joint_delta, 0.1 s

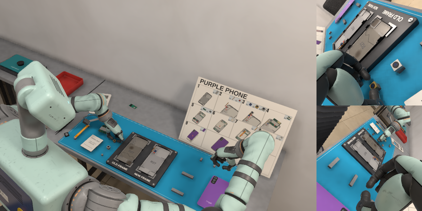R joints 54 60 -13 73 155 -140 -21, 509 -360 170, 0 0 -100, -13 99 0, 1, tips 15 29 91, 15 50 92, 6 36 62. L joints 41 47 -36 108 98 -81 -6, 450 119 8, 0 0 -100, -21 98 0, 10, tips 14 -24 90, 14 -56 92, 6 -37 62. Torso joints 222. Base. Camera -193 -598 1053, 60 46 -66, 63 -77 4

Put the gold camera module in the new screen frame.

R500500500500500500500501t499500500i500500500m500500500 L500500500500500500500495t500496500i500504500m500500500 B500500500
